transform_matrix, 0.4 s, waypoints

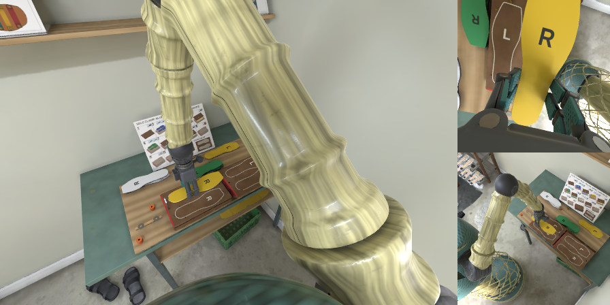R 636 -99 190, -1 0 -100, -100 -8 1, 57. Base. Camera 125 -36 844, 67 -32 -67, -43 -90 0
matrix: 0.076 -0.997 -0.009 0.636 -0.997 -0.076 0.002 -0.099 -0.003 0.008 -1.000 0.190; gripper: 0.057
base: 0.000 0.000 0.000

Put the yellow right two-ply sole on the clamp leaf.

matrix: 0.059 -0.998 -0.004 0.635 -0.998 -0.059 0.001 -0.098 -0.001 0.004 -1.000 0.126; gripper: 0.054
base: 0.000 0.000 0.001
